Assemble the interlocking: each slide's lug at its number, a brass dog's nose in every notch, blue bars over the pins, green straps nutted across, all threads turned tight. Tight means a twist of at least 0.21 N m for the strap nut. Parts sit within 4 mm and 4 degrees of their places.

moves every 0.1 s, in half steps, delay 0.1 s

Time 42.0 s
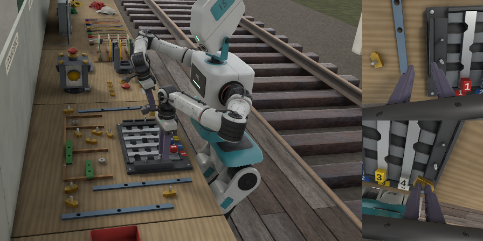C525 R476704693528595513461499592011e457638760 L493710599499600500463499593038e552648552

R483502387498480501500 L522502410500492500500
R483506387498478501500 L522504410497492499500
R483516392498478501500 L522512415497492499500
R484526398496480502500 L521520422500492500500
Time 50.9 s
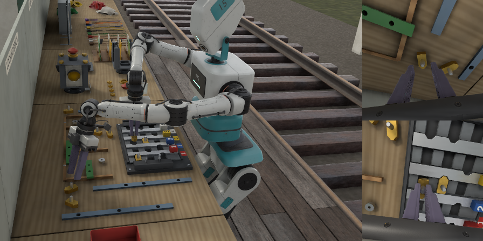C525 R457715654499600500597501525011e459632728 L410717570478596480567500426038e500653584

R498532501 L489538492
R500532500500500500500 L492540493
R500524500 L493528495500500500500
R500514500 L495516498
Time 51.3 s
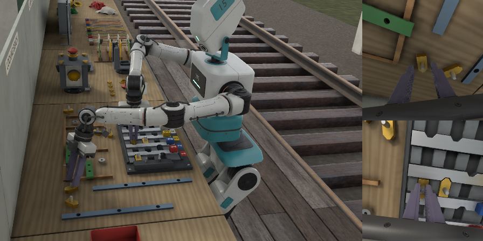C525 R457722654500600500597500524011e458635727 L408725568478596480567500426038e497657588

L497506499
hold
hold
hold
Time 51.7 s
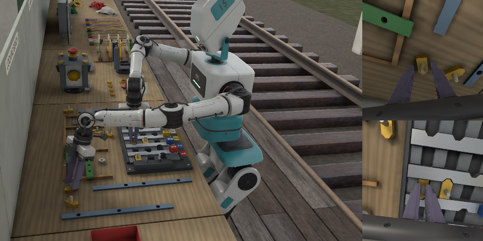C525 R457723654500600500597500524011e458636727 L407727568478596480567500426038e497658588

R500502500500500500511 L500500500500500500462
hold
hold
hold
hold
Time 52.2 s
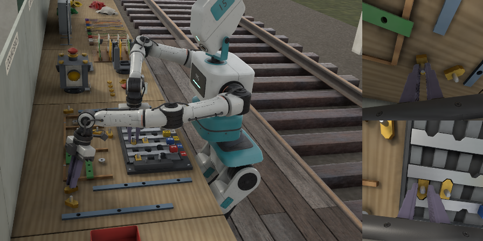C525 R457723654500600500597500524022e458636727 L407727568478596480567500426011e497658588

hold
R500490500 L500486500
R500470500e501494502 L501460502500498500500e500474500
R498450501500500500516e506474508 L509432509500492500500e506456490
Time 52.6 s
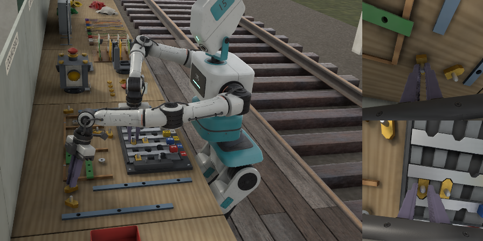C525 R457722654500600500597500524022e458635727 L407725568478596481567500426011e497657588

R491438505 L522410520500484500500
R471446510497506499500 L538416539500476500500
R443470520493514499500 L559440562500470500500
R424492527490518498500 L573466577499466498500
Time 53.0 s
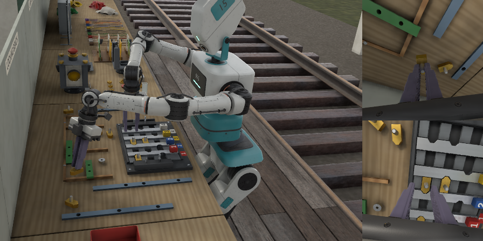C525 R450710657500600497598500519038e459630732 L416706577481595476579500439011e502645581

R416500529490520498500 L581484584501462497500e524478477
R414500530488520499500 L584496590502462499500e517482485
R414500530488520499500 L587502591502462499500e510486493
R414500530489522501500 L587502591503462496500e503490501
